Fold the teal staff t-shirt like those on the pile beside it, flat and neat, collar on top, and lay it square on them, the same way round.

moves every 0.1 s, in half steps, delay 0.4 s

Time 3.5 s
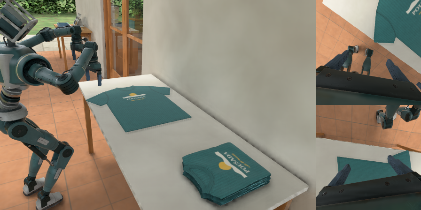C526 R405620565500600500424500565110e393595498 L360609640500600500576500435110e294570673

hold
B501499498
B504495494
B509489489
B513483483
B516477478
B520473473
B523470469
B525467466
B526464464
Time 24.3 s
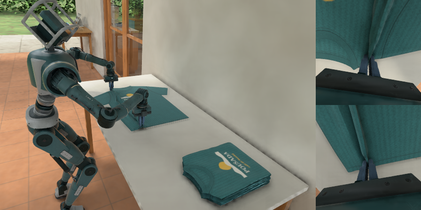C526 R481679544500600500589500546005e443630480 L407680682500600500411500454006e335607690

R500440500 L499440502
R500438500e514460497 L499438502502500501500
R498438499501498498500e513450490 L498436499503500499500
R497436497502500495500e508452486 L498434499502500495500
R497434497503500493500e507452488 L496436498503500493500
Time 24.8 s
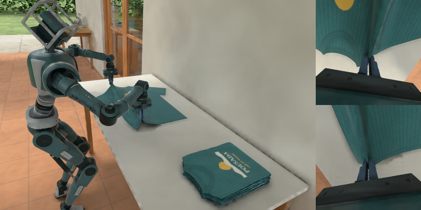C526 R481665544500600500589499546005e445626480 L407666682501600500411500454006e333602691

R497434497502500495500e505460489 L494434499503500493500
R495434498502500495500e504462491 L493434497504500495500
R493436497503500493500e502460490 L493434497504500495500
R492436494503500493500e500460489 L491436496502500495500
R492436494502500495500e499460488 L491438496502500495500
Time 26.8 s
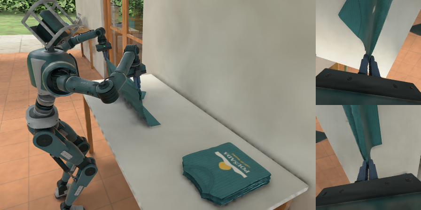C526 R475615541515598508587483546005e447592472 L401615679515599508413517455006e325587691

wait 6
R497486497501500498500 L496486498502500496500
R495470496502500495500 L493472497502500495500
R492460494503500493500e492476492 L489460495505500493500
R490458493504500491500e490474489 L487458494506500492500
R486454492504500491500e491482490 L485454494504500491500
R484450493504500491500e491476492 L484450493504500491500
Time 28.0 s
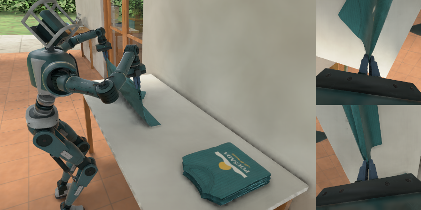C526 R475614541515598508587482546005e447592472 L401614679516598508413518455006e324587691

R482448490505500489500e486472487 L482448492506498492500
R481446487505500489500e488478488 L480448491507498490500
R478446486507500490500e487478490 L479446489507500490500
R477446488507500490500e482472486 L477446488505500489500
R473446486506500487500 L473446488506500487500
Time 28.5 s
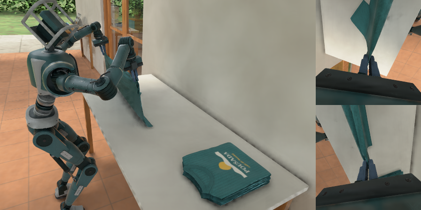C526 R472602540523597512585474545005e444586470 L398603677523596512414526456006e322584690

R472444485506500487500 L471446487507500488500
R470446483506500487500e481476487 L470446485507500488500
R470450483506500487500e479476484 L470448485507500488500
R469450482508500486500 L466450483506500485500
R466452483509500484500 L466452483507500484500
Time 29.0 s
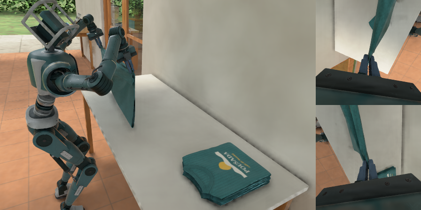C526 R466588536533593518582463543005e440579466 L392588674533593517418537457006e318581689

R465454480508500482500 L464454482510500482500
R463456479508500482500 L462456481510500482500
R461458479510500482500 L461458480510500482500
R459460478510500482500e472488479 L461460480510500482500
R460462476507500484500e472488479 L459462480509500484500
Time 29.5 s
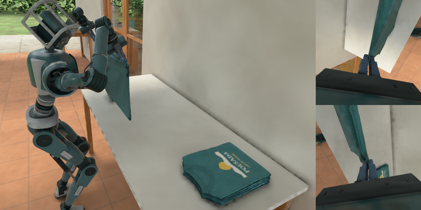C526 R458574532544586524577450540005e436575463 L384574670545586523424551460006e314579688

R459464478507500484500 L459466480509500484500
R461470479509502484500 L461470480508500486500
R463472479508502486500 L462472481506500485500
R465474480506500487500 L463474479506500487500
R467478481506500487500 L464478482507500488500
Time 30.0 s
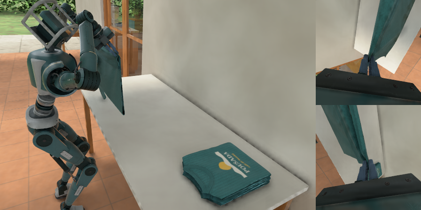C526 R448563526558576531567435535005e430573458 L374563665558575530433566465006e308577686

R469482482505500489500 L470480485507500490500
R473484486504500491500 L475484487504500491500
R484490493 L484490493
hold
hold
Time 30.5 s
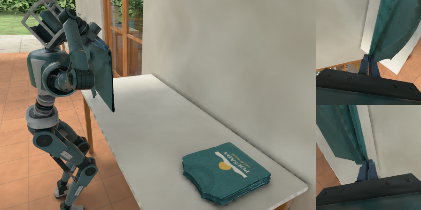C526 R438556521567565535558424530005e425572454 L363556659567565535442576470006e301576684

hold
L500500500
hold
hold
hold
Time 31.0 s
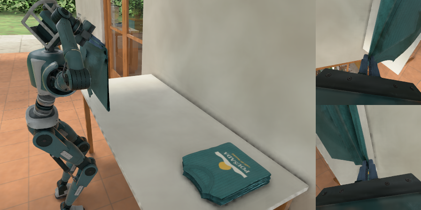C526 R434553520569562537555421529005e423571453 L360554657570562536445579471006e298575683

hold
hold
hold
hold
hold
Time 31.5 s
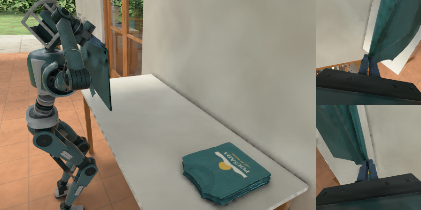C526 R434553520569562537555421529005e423571453 L360554657570562536445579471006e298575683

hold
hold
hold
hold
hold
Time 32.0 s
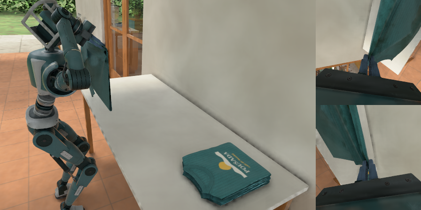C526 R434553520569562537555421529005e423571453 L360554657570562536445579471006e298575683

hold
hold
hold
hold
hold
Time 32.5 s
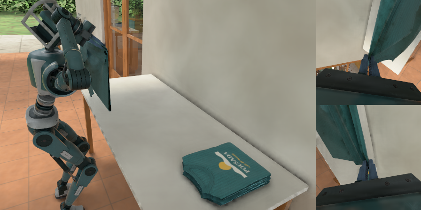C526 R434553520569562537555421529005e423571453 L360554657570562536445579471006e298575683

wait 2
B499499500
B498495500
B497489500
R502500496 B495483500
B493478500
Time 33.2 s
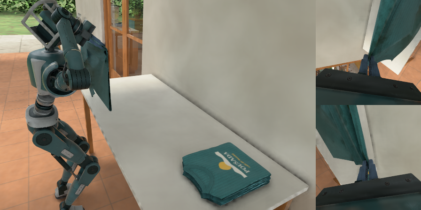C526 R434553520569562537555421529005e423571453 L360554657570562536445579471006e298575683

B492473500
B491469499
B490466499
B490465499
B490464500
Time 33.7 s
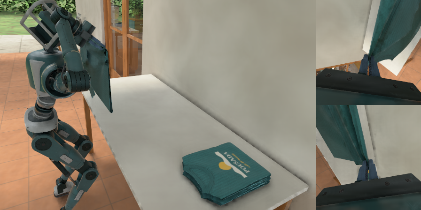C526 R435553513569562536555422529005e424571446 L361554651570562536445579471006e300575676

B489464500
B489464500
B490466499
B491469499
B492473500
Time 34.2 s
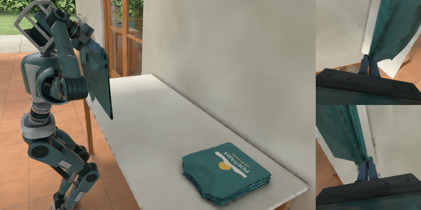C526 R439553494570562536555421529005e428571428 L365554632570562536445579471006e304575658

B494478500
B495483500
B496488500
B498494500
hold
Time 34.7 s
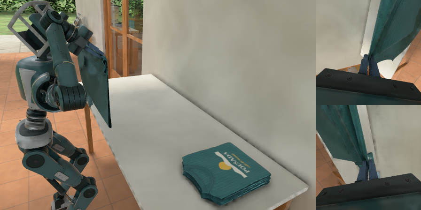C526 R443553476570562536555422529005e431571410 L369554614570562536445579472006e307575640

hold
hold
hold
hold
hold
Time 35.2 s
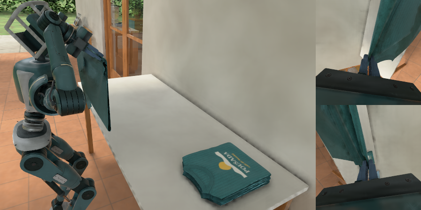C526 R444553471570562536555421529005e432571404 L370554609570562536445579472006e308575634

hold
hold
hold
R500500500 L500500500
hold
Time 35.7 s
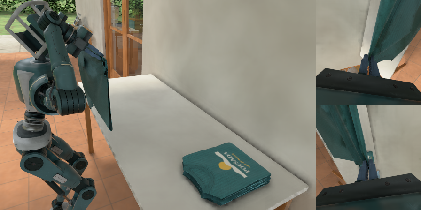C526 R444553471570562536555421529005e432571404 L370554609570562535445579471006e308575634

hold
hold
hold
hold
hold
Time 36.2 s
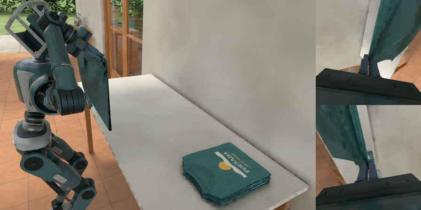C526 R444553471570562536555421529005e432571404 L370554609570562536445579471006e308575634

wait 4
R502512501499500502500 L502512501499500502500
R504526502 L503524503
R507536503498500504500 L505534504498498504500
R509538504498500504500 L507536505498498504500
R512538503498500504500 L511538505498500505500
R515540506498500505500 L512540507499500506500
R518542508495500507500 L516540509497498507500
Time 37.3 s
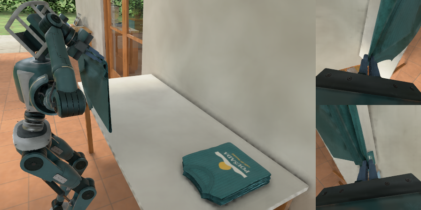C526 R444557471569563536556422529005e432572404 L370557609569563535444578471006e308577635

R523542512494500508500 L521540511496498509500
R528540515495500511500 L526542516495500511500
R532540516495500511500 L531542518495500511500
R538540519493500510500 L537540521493500510500
R541540520493500510500 L541540520493500510500
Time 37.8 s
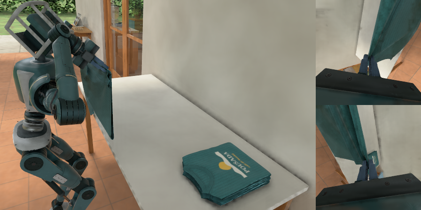C526 R448568473566567534559426531005e432579402 L374568611565567534440574468006e306583636

R541540520495500511500 L541540522495500511500
R541540522495500511500 L541540522496500509500
R539540520494500508500 L539540521496500509500
R539540521494500508500 L539540521496500509500
R539540521496500509500e508496508 L539540520496500509500
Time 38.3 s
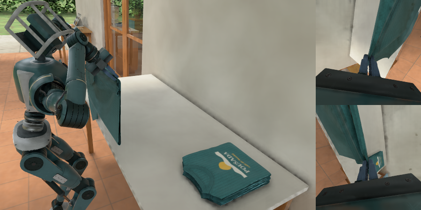C526 R457579478558575531567434535005e434582402 L383579616558576530433565465006e307586636

R539540520496500509500 L539538520494500508500
R538538519497502507500 L538538519494500508500
R536536518497502507500 L535536520496500509500
R535534520495500507500 L535536520497500507500
R534532517494500508500 L534534517497500507500
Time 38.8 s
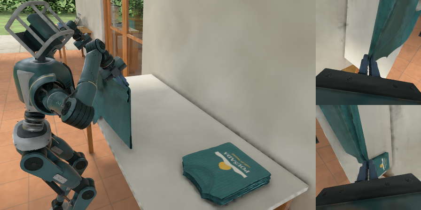C526 R468590484551582527572443538005e437582404 L394590622551582527427557462006e310586638

R531532518497500507500 L532530516497500507500
R530530515497500507500 L530528515497500507500
R528526515498500505500 L528526515496500505500
R527522514498500505500 L527524514496500505500
R523520512498500505500 L523520512498500505500
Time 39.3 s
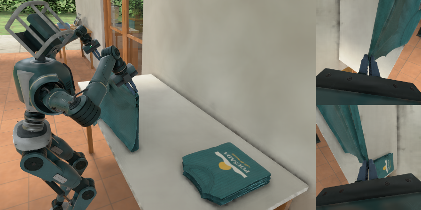C526 R477600489544587523577450540005e441582408 L403600627544587523423550460006e316585639

R519518511 L519518511
R511512505497500501500 L510510507499500502500
R504502502
R500498500500500500500
L500500500
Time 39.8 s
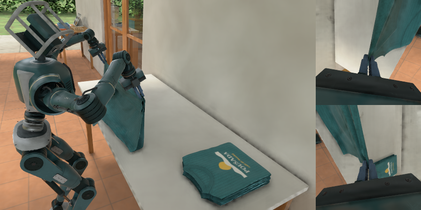C526 R484606492539590521579455541005e445581412 L410607630539590521420544459006e321584641

hold
L500500500
hold
hold
hold
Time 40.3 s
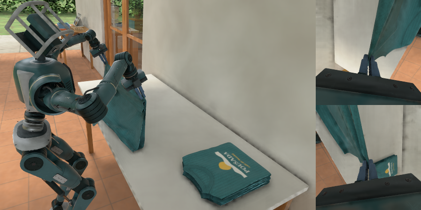C526 R485607493539590520580456541005e446581413 L411608631539590520420544458006e322584641

hold
hold
hold
hold
hold
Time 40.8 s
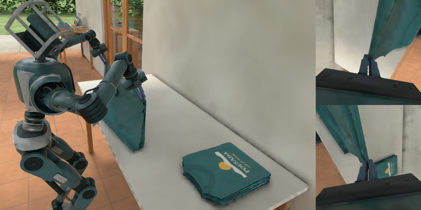C526 R485607493539590520580456541005e446581413 L411608631539590520420544458006e322584641

hold
B504500500
B516500500
B533500500
B546500500
B552500500
B549500500
B539500500
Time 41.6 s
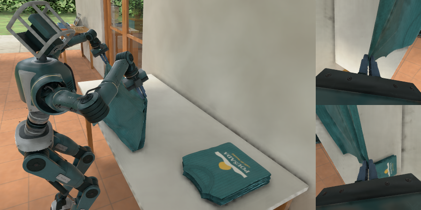C526 R488607494539590521579456541005e448581414 L414607632539590521421544459006e325584642

B523500500
hold
hold
hold
hold
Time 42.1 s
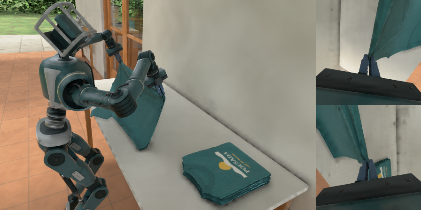C526 R511608506539590520580456541005e470581425 L436608644539590520420544458006e346584653

hold
hold
hold
R500500500 L500500500
hold
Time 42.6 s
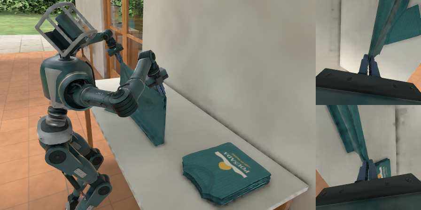C526 R510608506539590520580456541005e471581426 L436608644539590520420544458006e348584654

R502504501 L502504501
R509514504 L509514504
R514524508499500502500 L514524508499500502500
R518530510 L518528510
R519530511499500502500 L519530511499500502500
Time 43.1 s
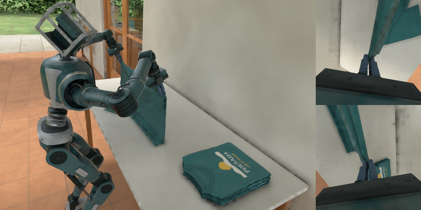C526 R510608506539590520580456541005e471581426 L436608644539590520420544458006e348584654

R522532510499500502500 L521532511499500502500
R524536510499500502500 L525536513499500502500
R525540513499500502500 L525540513499500502500
R527542514498500504500 L527542514499500502500
R527542514 L528542515499500502500
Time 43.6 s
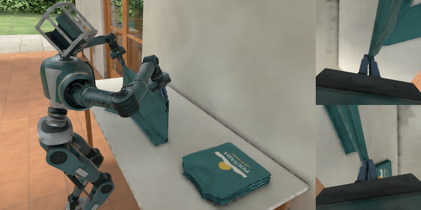C526 R514614508538590520580457542005e473582428 L441614646538591520420542458006e350585654

R528544517499500502500 L530544515498500504500
R530546517497500501500 L530544515
R532548516498500504500 L532546516497500501500
R532546516e516504524 L532548516499500502500e528502501
R532548516499500502500 L532548516498500504500
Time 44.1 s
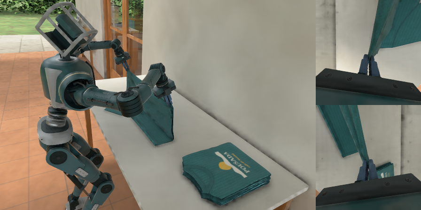C526 R521625512535592519581460542005e476584431 L448626650536592519419540458006e355586655

R531548518499500502500 L534546517
R533550519 L534550517
R533548519499500502500 L534550517499500502500
R533548519 L534548517
R533548519499500502500 L536546518
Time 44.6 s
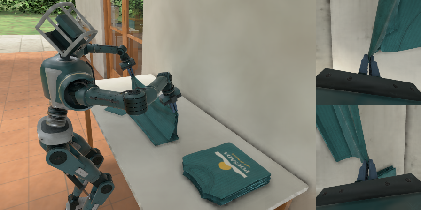C526 R530638516533593517582463543005e481586438 L456638654533593517418537457006e363588656

R534546517 L534546517499500502500
R533546519 L534546517
R533546519499500502500 L532546516
R531544518 L532544516498500499500e538512493
R531540518 L532542516
